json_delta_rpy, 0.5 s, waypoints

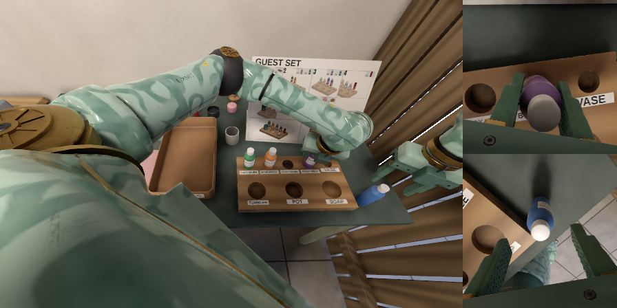R 546 -140 950, -1 0 -100, 18 -98 0, 65. L 541 57 893, 32 13 -94, 39 -92 0, 35. Base. Head 42 55. Camera 125 48 1350, 43 39 -82, 67 -74 0

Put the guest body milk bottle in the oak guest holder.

{"right": {"position": {"x": 0.0, "y": 0.2, "z": 0.0}}, "left": {"position": {"x": -0.4, "y": -0.1, "z": -4.6}, "rotation": {"roll": 0.0, "pitch": -0.1, "yaw": 0.0}, "grip": 0.28}}
